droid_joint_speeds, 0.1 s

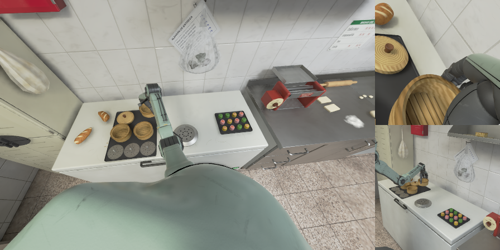R joints -46 39 70 14 -74 -22, 533 573 148, 0 0 -100, 35 94 1, 115, tips 20 -19 143, 28 132 146, 5 130 147, -16 125 146. Torso joints 729. Base. Head 26 56. Camera 94 32 847, 50 25 -83, 44 -90 0

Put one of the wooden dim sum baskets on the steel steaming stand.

[0.37, -0.45, 0.78, 0.19, -0.41, -0.24, 0.00, 0.000, 0.000, 0.000, 0.000, 0.000, 0.000, 0.000, 0.000, 0.000, 0.000, 0.000, 0.000, 0.000, 0.000, 0.000, 0.00, 0.00, 0.00]
